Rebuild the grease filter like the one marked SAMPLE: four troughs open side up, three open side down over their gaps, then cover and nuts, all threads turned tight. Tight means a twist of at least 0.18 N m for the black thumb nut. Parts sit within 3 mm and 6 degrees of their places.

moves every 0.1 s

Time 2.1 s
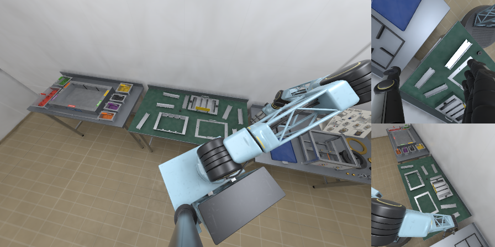C559 R665732394501600500410501456152t500408676i530590678m500590678r470590678e631575326

hold
B500500504
B500500514
B500500529
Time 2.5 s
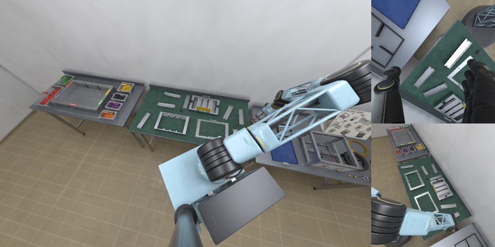C559 R665732394500600500410500456152t500408676i530590678m500590678r470590678e632575325

R498500501 B500500543
R498500502 B500500555
B500500564
R499499501 B500500571
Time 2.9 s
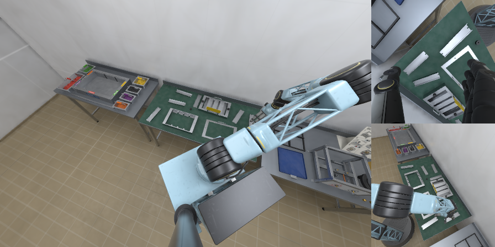C559 R665732394500600500410500456152t500408676i530590678m500590678r470590678e631575326

B500500575
B500500575
R499500500 B500500572
B500500565
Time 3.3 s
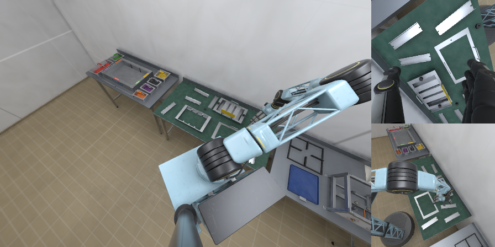C559 R665732394501600500410500456152t500408676i530590678m500590678r470590678e632575324

R500500499 B500500556
B500500543
R501500499 B500500530
R501500499 B500500515
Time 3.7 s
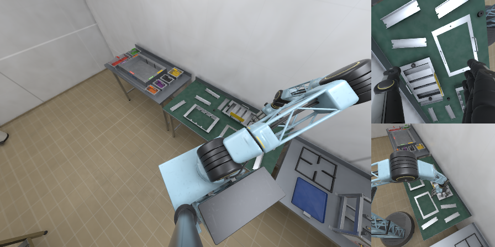C559 R665732394501600500410501456152t500408676i530590678m500590678r470590678e631575326

R502500498 B506500504
B519500499
B535500499
B549500500
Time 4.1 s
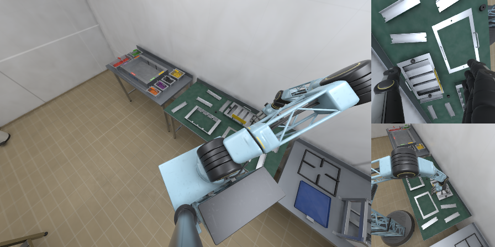C559 R665732394500600500410501456152t500408676i530590678m500590678r470590678e632575324

B558500500
B563500500
B561500500
B555500501
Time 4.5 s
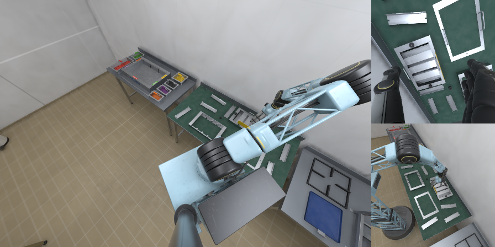C559 R666732394501600500410501456152t500408676i530590678m500590678r470590678e633575323

B545500501
B531500501
B514500499
B503500494
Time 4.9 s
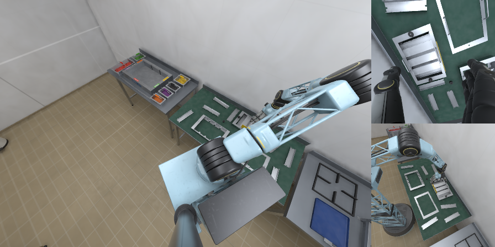C559 R666732393501600500410501456152t500408676i530590678m500590678r470590678e631575325

B499500483
B500500469
R500500500 B500500455
B500500444
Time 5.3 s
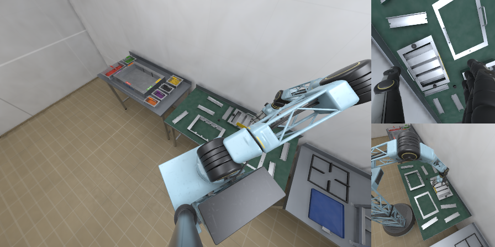C559 R666732393501600500410501456152t500408676i530590678m500590678r470590678e630575328

B499500435
B500500429
R500500500 B500500425
R500500500 B500500422
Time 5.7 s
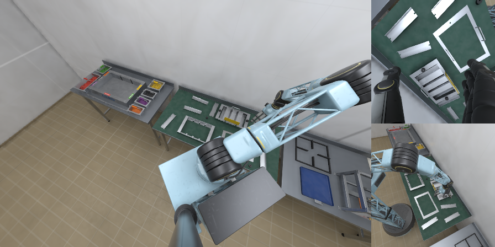C559 R666732393501600500410501456152t500408676i530590678m500590678r470590678e630575328

B500500422
B500500425
B500500432
B500500440
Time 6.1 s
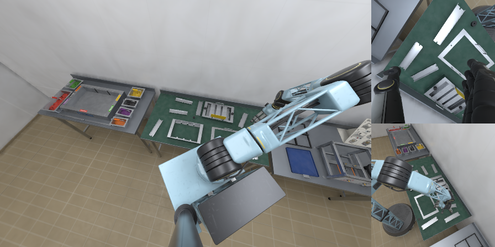C559 R666732393500600500410500456152t500408676i530590678m500590678r470590678e631575326

B500500449
R499499500 B500500460
B500500473
R498499501 B500500487
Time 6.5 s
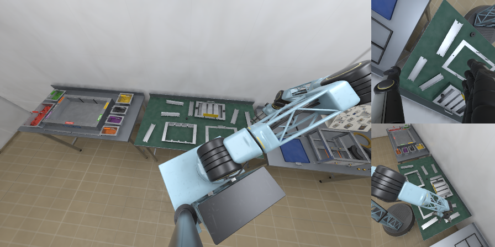C559 R666732393500600500410500456152t500408676i530590678m500590678r470590678e631575326

R498500502
hold
hold
hold
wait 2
